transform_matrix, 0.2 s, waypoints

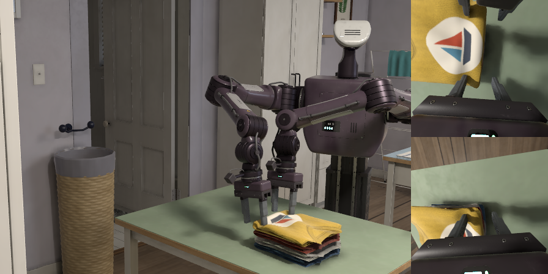R 561 -169 889, 5 14 -99, -36 -92 -15, 56. L 429 -120 891, 16 3 -99, -36 -93 -8, 56. Base. Camera 2127 333 1455, -90 -39 -19, -40 92 1
right matrix: 0.932 -0.359 0.050 0.561 -0.362 -0.921 0.144 -0.169 -0.006 -0.152 -0.988 0.889; gripper: 0.056
left matrix: 0.919 -0.359 0.161 0.429 -0.368 -0.930 0.026 -0.120 0.140 -0.083 -0.987 0.891; gripper: 0.056
base: 0.000 0.000 0.000

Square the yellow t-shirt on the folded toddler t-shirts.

right matrix: 0.932 -0.359 0.044 0.561 -0.361 -0.924 0.128 -0.170 -0.005 -0.135 -0.991 0.896
left matrix: 0.921 -0.360 0.148 0.427 -0.365 -0.931 0.013 -0.123 0.133 -0.066 -0.989 0.897
